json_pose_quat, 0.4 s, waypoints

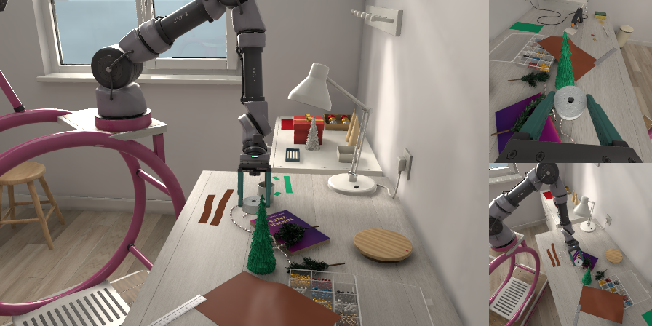R 337 -624 128, -49 -57 -66, -76 65 0, 61. Camera -338 -1429 646, 58 73 -36, 78 -63 -1
{"arm": {"position": [0.337, -0.624, 0.128], "rotation": [0.374, 0.380, -0.829, 0.171], "gripper": 0.061}}

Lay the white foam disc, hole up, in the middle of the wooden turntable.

{"arm": {"position": [0.398, -0.707, 0.156], "rotation": [0.344, 0.494, -0.766, 0.225], "gripper": 0.059}}
